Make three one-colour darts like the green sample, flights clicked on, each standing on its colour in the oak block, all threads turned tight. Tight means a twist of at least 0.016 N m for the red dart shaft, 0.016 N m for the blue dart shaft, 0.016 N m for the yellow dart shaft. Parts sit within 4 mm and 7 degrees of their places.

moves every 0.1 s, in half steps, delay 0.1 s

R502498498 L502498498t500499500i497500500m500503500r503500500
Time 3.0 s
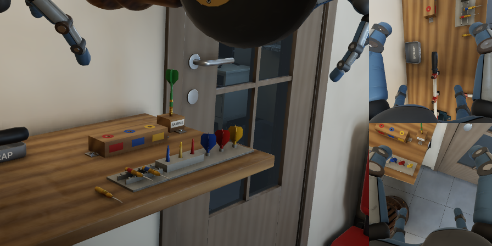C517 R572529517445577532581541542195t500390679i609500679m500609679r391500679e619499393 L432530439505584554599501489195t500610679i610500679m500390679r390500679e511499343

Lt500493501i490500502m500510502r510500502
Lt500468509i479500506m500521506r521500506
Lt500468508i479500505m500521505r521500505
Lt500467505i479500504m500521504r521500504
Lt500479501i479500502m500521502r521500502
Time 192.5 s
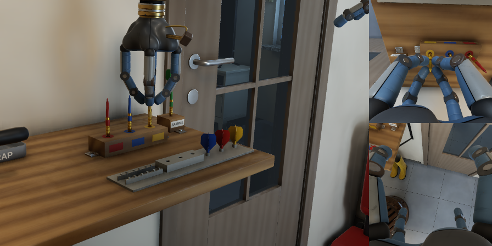C517 R609529533449577538585540533195t500390679i609500679m500609679r391500679e643499404 L480565520500600500512500401014t500517679i517500679m500483679r483500679e495473419

L500498496500402500500
L500498496500402500500e510500508
L500498498500402500500
L500498498500404500500
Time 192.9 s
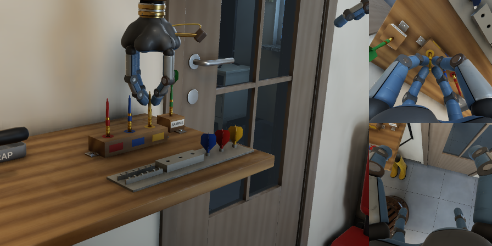C517 R609529533449577538585540533195t500390679i609500679m500609679r391500679e643499404 L480565520500600500577500436014t500517679i517500679m500483679r483500679e499474419

L502498498500404500500
L502498498500404502500
L502498496500404502500
L500498496500402500500
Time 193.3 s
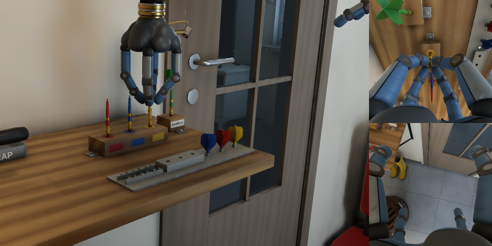C517 R609529533449577538585540533195t500390679i609500679m500609679r391500679e643499404 L481565520500600500599500514014t500517679i517500679m500483679r483500679e504476420

L500498498500402500500
L502498498500404502500e510498508
L500498496500404502500
L500498496500406500500
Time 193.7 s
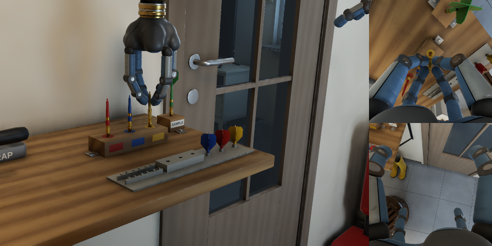C517 R609529533449577538585540533195t500390679i609500679m500609679r391500679e643499404 L480565520500600500570500571014t500517679i517500679m500483679r483500679e506476420

L502500498500440500500
L502500498500478502500
hold
hold
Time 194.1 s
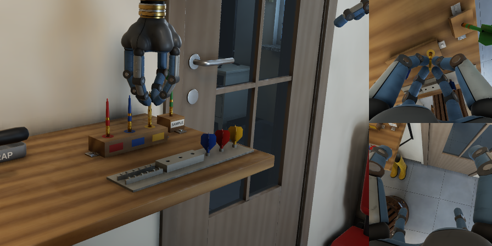C517 R609529533449577538585540533195t500390679i609500679m500609679r391500679e643499404 L481565520500600500540500592014t500517679i517500679m500483679r483500679e508477421

Lt500498500i497500500m500502500r502500500
Lt500495500i495500500m500504500r505500500
Li494500500m500505500r505500500
Lt500495500i494500500m500505500r506500500
Lt500495500i494500499m500505500r506500499
